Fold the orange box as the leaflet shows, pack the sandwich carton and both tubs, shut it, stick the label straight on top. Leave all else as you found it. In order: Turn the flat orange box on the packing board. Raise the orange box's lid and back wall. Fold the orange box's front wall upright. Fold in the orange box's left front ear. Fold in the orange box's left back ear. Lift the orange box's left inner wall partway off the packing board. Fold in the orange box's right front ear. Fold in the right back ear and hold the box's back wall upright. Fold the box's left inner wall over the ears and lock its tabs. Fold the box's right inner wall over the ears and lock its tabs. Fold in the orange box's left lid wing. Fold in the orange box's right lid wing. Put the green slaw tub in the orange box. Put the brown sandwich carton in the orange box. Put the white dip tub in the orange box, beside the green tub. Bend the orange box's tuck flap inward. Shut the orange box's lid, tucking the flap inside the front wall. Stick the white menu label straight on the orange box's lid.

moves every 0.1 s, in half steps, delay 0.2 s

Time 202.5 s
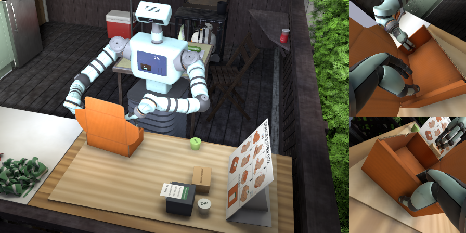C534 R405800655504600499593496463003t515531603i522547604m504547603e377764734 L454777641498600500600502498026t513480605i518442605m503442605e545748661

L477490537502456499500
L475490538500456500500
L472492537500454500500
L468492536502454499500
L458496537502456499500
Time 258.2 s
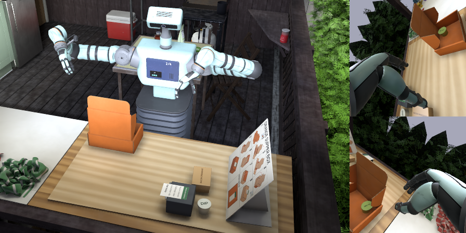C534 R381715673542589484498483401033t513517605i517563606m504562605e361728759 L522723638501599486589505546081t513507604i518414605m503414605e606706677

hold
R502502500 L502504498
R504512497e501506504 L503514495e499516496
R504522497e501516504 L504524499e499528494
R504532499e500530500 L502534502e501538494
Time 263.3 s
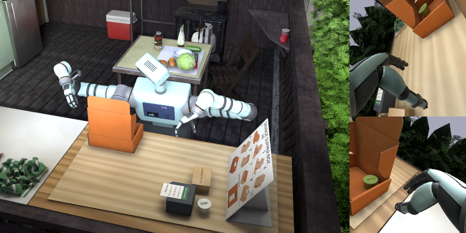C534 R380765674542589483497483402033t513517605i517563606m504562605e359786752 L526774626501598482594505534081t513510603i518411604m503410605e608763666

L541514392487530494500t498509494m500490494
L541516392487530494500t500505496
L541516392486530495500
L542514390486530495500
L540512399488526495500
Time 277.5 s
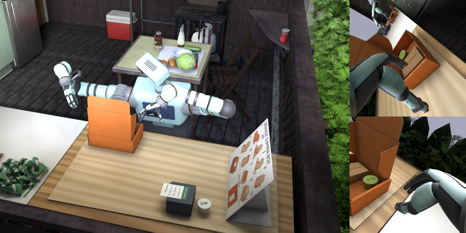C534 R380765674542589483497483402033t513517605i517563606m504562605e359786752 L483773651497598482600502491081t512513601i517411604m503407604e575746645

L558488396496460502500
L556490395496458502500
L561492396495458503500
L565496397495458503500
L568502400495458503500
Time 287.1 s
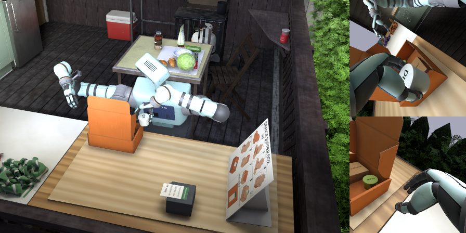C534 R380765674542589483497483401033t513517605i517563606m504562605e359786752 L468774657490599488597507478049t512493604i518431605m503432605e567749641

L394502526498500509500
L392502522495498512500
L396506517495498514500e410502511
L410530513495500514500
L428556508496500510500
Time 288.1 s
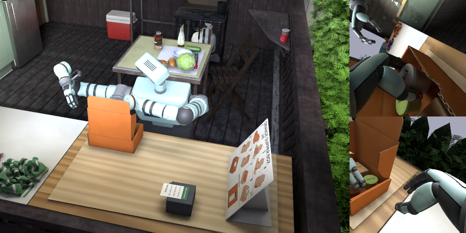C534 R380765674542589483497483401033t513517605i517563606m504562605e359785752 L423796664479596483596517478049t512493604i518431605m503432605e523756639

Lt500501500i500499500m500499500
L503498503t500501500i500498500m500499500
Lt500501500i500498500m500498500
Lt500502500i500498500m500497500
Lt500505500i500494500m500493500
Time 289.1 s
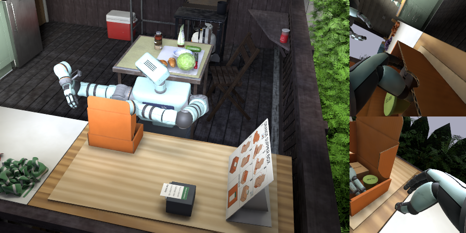C534 R380765674542589483497483401033t513517605i517563606m504562605e359785752 L423800664479596483596517478080t513508604i518415605m503415605e523758638

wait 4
L503498500
hold
hold
hold
L508452500
L517408499
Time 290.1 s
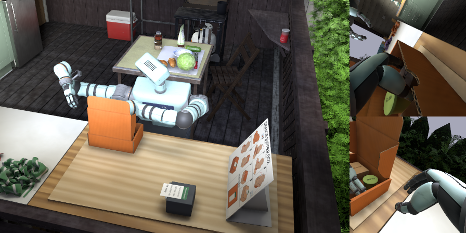C534 R380765674542589483497483401033t513517605i517563606m504562605e359785752 L423800664479596483596517478080t513507604i518414605m503414605e523759638

L537402495501500499500
L559416491503496497500
L582438490505490494500
L596462492509484490500
L603476490511480488500
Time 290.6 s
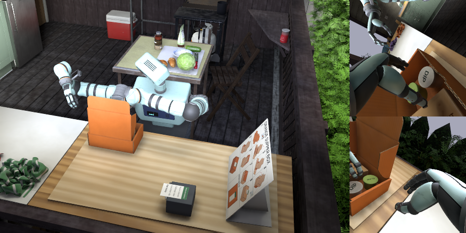C534 R380765674542589483497483402033t513517605i517563606m504562605e359785752 L436779662481597485597516482080t513507604i518414605m503414605e536746640

L606482487509478490500
L605488481508472494500
L605494473507468498500
L603496469506464503500e607496531
L604498467506462503500e607500539
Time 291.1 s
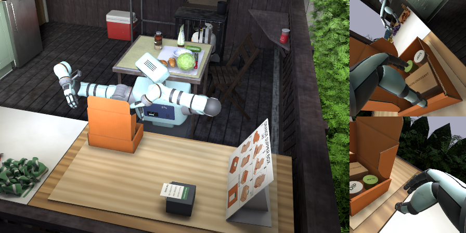C534 R380765674542589483497483402033t513517605i517563606m504562605e359786752 L464775657489599489599511507080t513507604i518414605m503414605e562741643

L604498467506462503500e603508544
L596498471503466503500
L560500481501478501500
L522500493
hold
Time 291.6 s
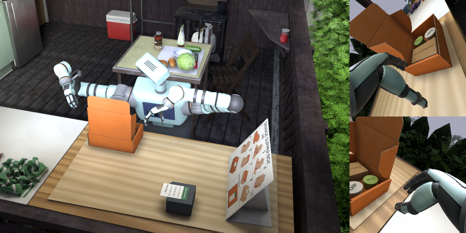C534 R381765674542589483497483402033t513517605i517563606m504562605e359786752 L487775649488599489592515535080t513507604i518414605m503414605e585743653

hold
R503494503 L501496501
R503484505e500488503 L503486505e499496499
R505472507497500500500e502470510 L505472507e497486500
R505458507e504452517 L505458507499500501500e499472504
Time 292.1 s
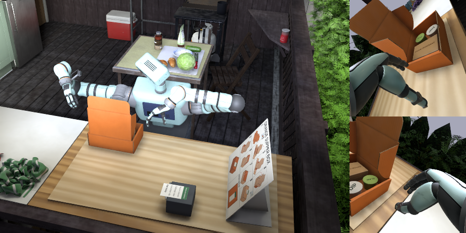C534 R380765674542589483497483401033t513517605i517563606m504562605e359786752 L488775649489599490592514537080t513507604i518414605m503414605e588743654

R503448508e504438517 L503448505e499462507
R503440505499500501500e504432514 L503444505e496460507
R503446503e504436511 L502448501e496462507
R503458500e504446511 L501460498e498466506
R501460498e504448511 L501460498e499464507
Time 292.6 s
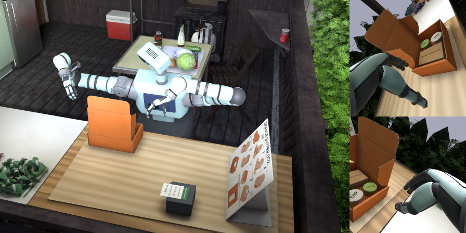C534 R381752675542589482497481402033t513517605i517563606m504562605e360772756 L488761650489599489592515537080t513507604i518414605m503414605e588735656

R502456501500500500500e504442511 L503454500e499460510
R503458503e504444511 L503458503e499462510
R502462501e502450510 L503464503e499466507
R501460498e502448507 L504460498e498468506
R503456497e502442507 L503458497e498464506
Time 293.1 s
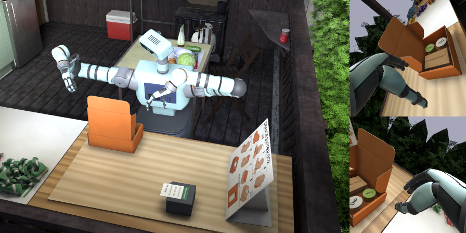C534 R380740675542589482497482402033t513517605i517563606m504562605e361754760 L488750650489599489592515537080t513507604i518414605m503414605e587722659

R503464500e503446508 L501466498e496468505
R503476500502500501500e502460507 L501478498500500500500e497476503
R501490498 Le497494497
hold
hold
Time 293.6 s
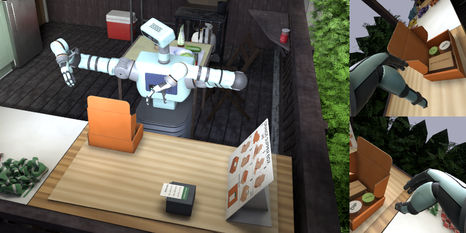C534 R380733674542589483498483402033t513517605i517563606m504562605e361743762 L488743649489599490592514537080t513507604i518414605m503414605e587715660

L503496500
hold
R505494504500500500500
B496495500
B489484499
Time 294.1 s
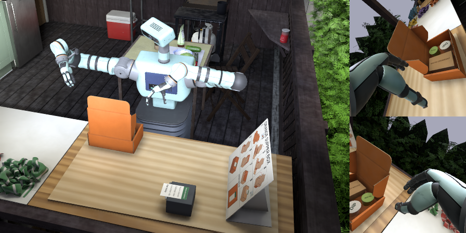C534 R380733674542589483498483402033t513517605i517563606m504562605e361743762 L488743649489599490592514537080t513507604i518414605m503414605e587716660

B481472498
B474463497
L487492515500500497500 B469456496
B466453496
B467453496
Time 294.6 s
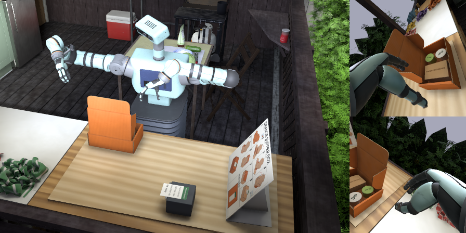C534 R366733689542589483497483402033t513517605i517563606m504562605e348743778 L474743663489599490592514536080t513507604i518414605m503414605e573715674

B470457496
B475464497
L508500494 B482474498
B490486499
hold
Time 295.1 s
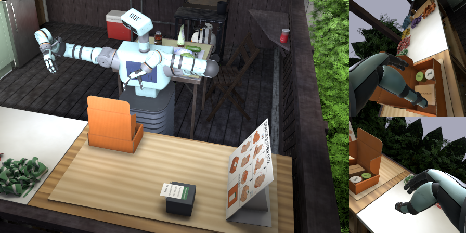C534 R348733709542589482496483402033t513517605i517563606m504562605e333742796 L455742682489599490593513535080t513507604i518414605m503414605e557716690

hold
hold
hold
hold
hold
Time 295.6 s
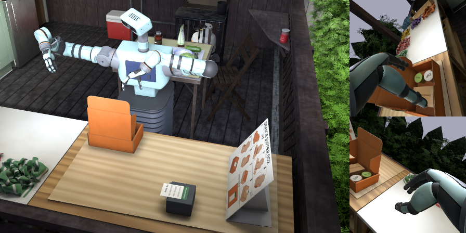C534 R348733710541590483496483402033t513517605i517563606m504562605e330742799 L455743682489599491593514535080t513507604i518414605m503414605e554716693

hold
hold
hold
hold
E508503
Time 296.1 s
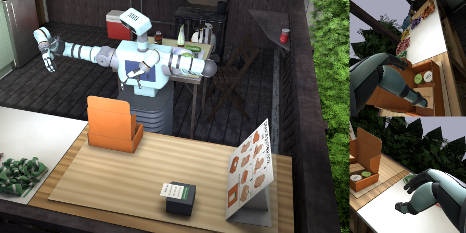C534 R347733711541589482496483402033t513517605i517563606m504562605e330743800 L454743683489599490593514535080t513507604i518414605m503414605e553715693

E530512
E563524
E595537
E617545
E624548
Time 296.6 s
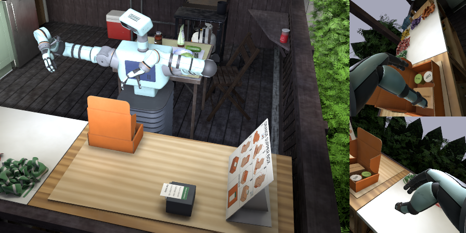C534 R347733711542589482496483402033t513517605i517563606m504562605e330743800 L454743683489599490593514535080t513507604i518414605m503414605e553715693

E613544
E587534
E552520
hold
hold
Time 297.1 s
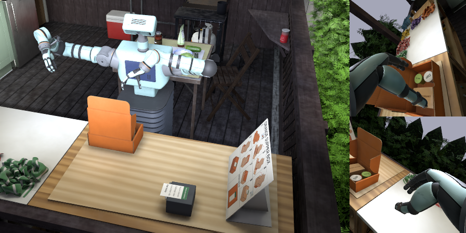C534 R347733711541589482496483402033t513517605i517563606m504562605e330743800 L454743683489599490593514535080t513507604i518414605m503414605e553715693

hold
hold
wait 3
Re495520484
Re494532472
Re495536464
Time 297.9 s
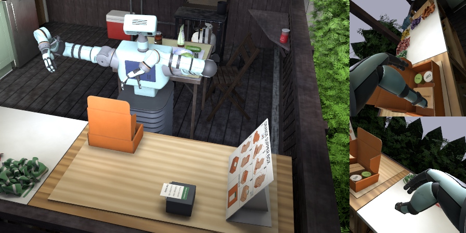C534 R347733711541589482496483402033t513517605i517563606m504562605e330743800 L454743683489599490593514535080t513507604i518414605m503414605e553715693

Re494544460
Re498540452
Re500540450
hold
hold
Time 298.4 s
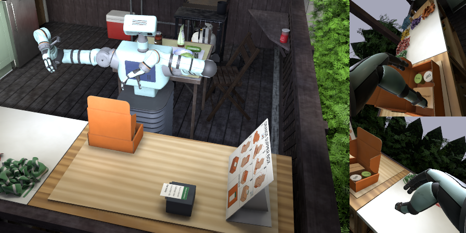C534 R347733711542589482496483402033t513517605i517563606m504562605e328755787 L454742683489599490593514535080t513507604i518414605m503414605e553715693

hold
hold
R508496499 L502500500500498500500
R538494479497504506500e498496482 L505516492500482502500
R571492458493508511500e498486472 L507534483498466504500
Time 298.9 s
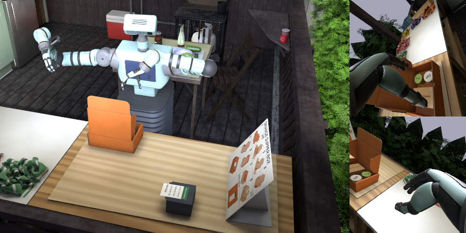C534 R347733711542589483496483402033t513517605i517563606m504562605e328756786 L454743683489599490593514535080t513507604i518414605m503414605e553715693

R588492448491510513500e497472470 L510542477498458504500
R590490448489510513500e499458468 L510542477498458504500
R588490450489510513500e501446466 L508542479498458504500
R588492450489510513500e504438459 L506542479498458504500
R586492450489508511500e507442447 L504542480498458504500
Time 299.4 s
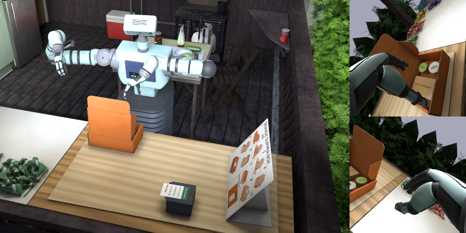C534 R368732696528592474490476404033t513517605i517563606m504562605e328745778 L455754677490599486573517566080t513507604i518414605m503414605e551716692

R586492448489508511500e515458418 L506542477498458504500
R588492446489510511500e524478389 L506542477498458504500
R590490446489508513500e535486378 L506542477498458504500
R587488444489508513500 L506542477498458504500
R585482442489510513500 L506538481498460504500
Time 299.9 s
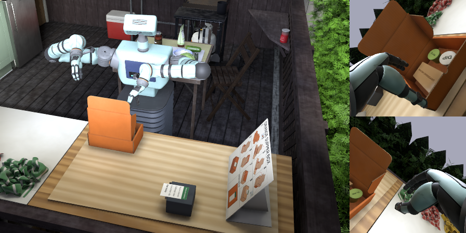C534 R391731681514593465485467407033t513517605i517563606m504562605e333734754 L456767670493598482540519589080t513507604i518414605m503414605e543717687

R579478441489510513500 L505522492498476502500
R575474435489508513500 L504504500498492500500
R570470432489508513500
R564468428489510513500
R560468426489510513500
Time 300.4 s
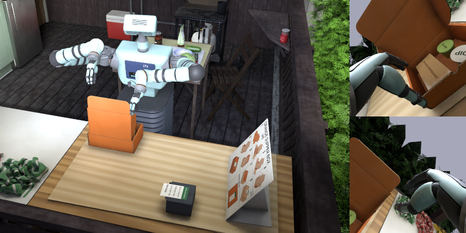C534 R411726663499590457482457411033t513517605i517563606m504562605e352727728 L457773667495598480522521595080t513507604i518414605m503414605e537717685

R556470433489508513500
R534480459
R511490489494502503500
R500496502
hold
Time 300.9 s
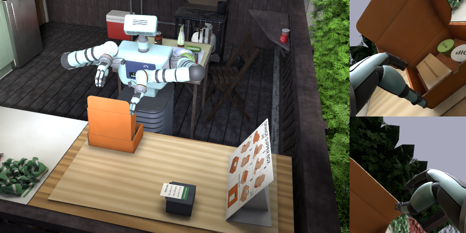C534 R421720649489587452480451415033t513517605i517563606m504562605e367723717 L458773667495598480523521595080t513507604i518414605m503414605e537717685

hold
hold
R500496504 L498498502
hold
hold
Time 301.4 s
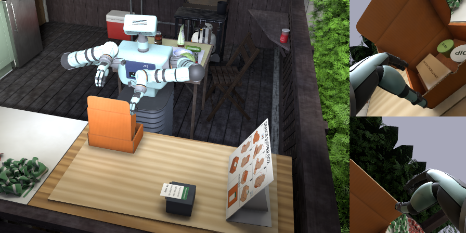C534 R421720649488586451480450416033t513517605i517563606m504562605e367723717 L457773667495598480523521595080t513507604i518414605m503414605e537717685

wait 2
L500498502t500501500i500499500m500499500
Lt500502499i500498499m500498500
Lt500503499i500497499m500497500
Lm500497500
hold
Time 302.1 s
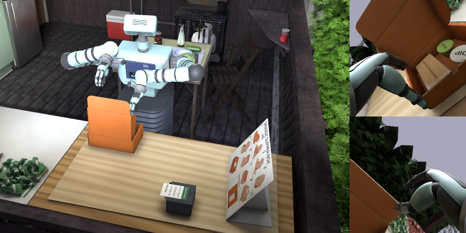C534 R421720649488586451480450416033t513517605i517563606m504562605e367723717 L457773667495598480523521595081t513509604i518414605m503413605e536717685

hold
hold
hold
R500500498t500502500i500498500 L500500502t500491501i500505501m500505500
R497504492t501512498i500492499m500497499e501518494 L500504504t500485501i500511501m500511500
R497508490t500503500i500497500m500498500 L500504504t500486501i500512501m500512500
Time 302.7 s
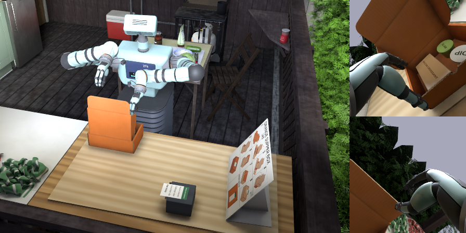C534 R421720649488586451480450416033t513517605i517563606m504562605e367723717 L457773667495598480523521595081t513510603i518411604m503411605e536717685

R497508490t500508498i500494498m500497499 L500504502t500488500i500511500m500512500
R497506490t499497500i500501500m500499500 L500504504t500488500i500511500m500512500
R497506490 L500504504t500488500i500511500m500512500
R497506490500500500500m500500501 L500504504t500488500i500511500m500512500
R497508490t500498501 L500504504t500490500i500512500m500512500
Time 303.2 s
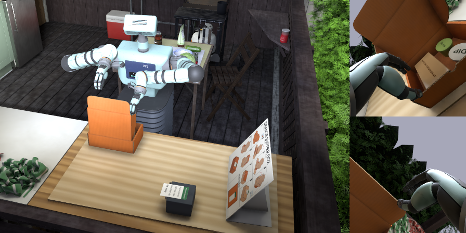C534 R420723645488586451480450416024t513522604i517558605m504559605e368726716 L457775667495598480523521595043t513487605i518432606m503431605e536719684

R497508492 L500504504t500498499i500503499m500502499
R497508492 L500504502t501485496i499511497m500506498
R499510494 L500504502t500497500i500504500m500504500
R500510496 L500504504t501491498i500507499m500504500
R500512496 L500504504t499504501i500498501m500500501
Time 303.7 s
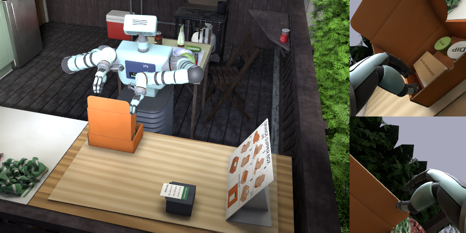C534 R419726642488587451480450416026t513520605i517559605m504559605e368729715 L457777667495598480523521595016t513473603i517446604m503443604e536720684

R498512498 L500504504t500498500i500502500m500501500
R498512500 L500504504t501487495i500509497m500505498
R500514502 L500504504t500503501i500499500m500501500
R500514502 L500506504
R500512504 L500506504t499510503
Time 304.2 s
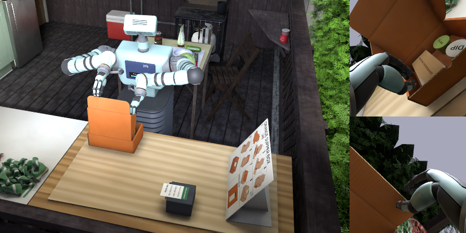C534 R419730641488586451480450416026t513520605i517559605m504559605e367731715 L457779668495598480523521595005t514466602i518451603m503446604e535721684

R500512504 L500504502
R500514504 L500504502
R500514504 L500504504
R500512504t500503500i500498500m500497500 L500506504
R500506502t500506500i500496500m500495500 L500514504
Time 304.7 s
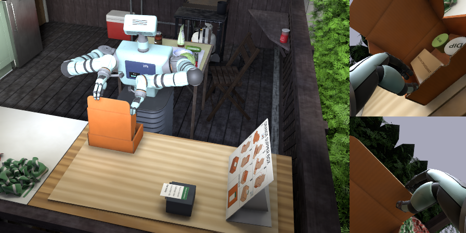C534 R419735641488586451480450416026t513520605i517559605m504559605e366734715 L457781668495598480523521595019t513476605i518445605m503445605e535722683

Ri500496500m500495500 L500524502
Rt500505500i500495500m500495500 L500528502
Rt500505500i500495500m500494500 L500528502
Rt500505500i500495500m500494500 L500528504
Rt500505500i500495500m500494500 L500526504
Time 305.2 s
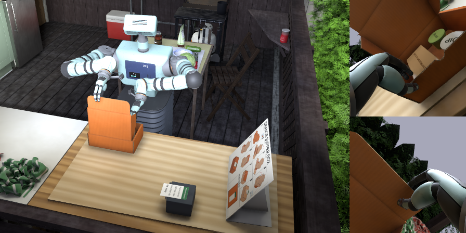C534 R419736641488587451480450416013t513527605i517553605m504552606e366735715 L457788668495598480522521595019t513476605i518445605m503445605e534727681

Rt500505500i500495500m500494500 L500516502
Rt500505500i500495500m500494499
Rt500505500i500494500m500498499
Rt501508497i500495498m500497498 Lt500496500i500501500m500502500
Rt503522490i499486493m500492496 Lt500494500i500503500m500504500
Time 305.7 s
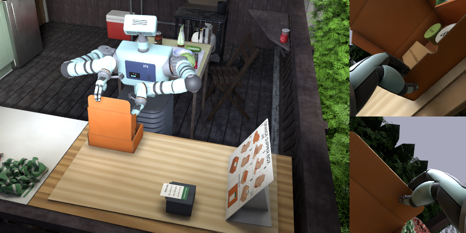C534 R419736641488587451480450416002t513532605i517547606m503546606e366735715 L457792668495598480523521595019t513476605i518445605m503445605e533730681

Rt505534480i499479488m501488494 Lm500504500
Rt505535477i499478487m501487493 Lt500495500i500503500m500505500
R500496504t505534478i499477487m500486492 Lt500495500i500503500m500505500
Lt500495500i500503500m500505500
Rt505533479 Lt500495500i500503500m500505500
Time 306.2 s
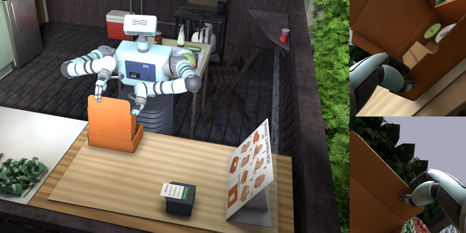C534 R419736641488587452480450416000t513536604i517545605m505545606e366735715 L457792668495598480523521595006t513469605i518449605m503451605e533730681

Lt500500499i500504500m500505500
Lm500500499
Lt500500499i500504500m500499499
Li500504500
Lt500501500i500504500
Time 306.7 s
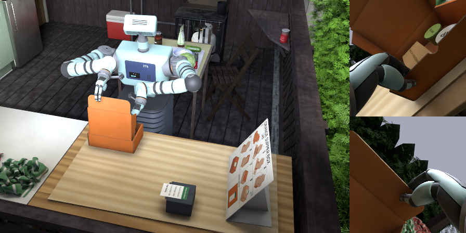C534 R419736641488587452480450416000t513535604i518545605m504545605e366735715 L457792668495598480523521595002t513468604i518453605m503454605e533730681

Lt501488496i499507497m500504499
Lt503475488i499516492m501509496
Lt505466479i498522486m501512493
Lt505468480m501511494
Li500522487m500511494
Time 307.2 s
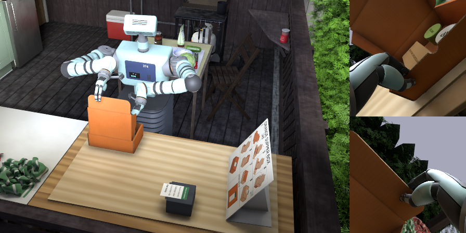C534 R419736641488587452480450416000t513535604i518545605m504545605e366735715 L457792668495598480523521595000t513465603i516456605m504455605e533730681

hold
Lt504469481m498512494
hold
hold
hold
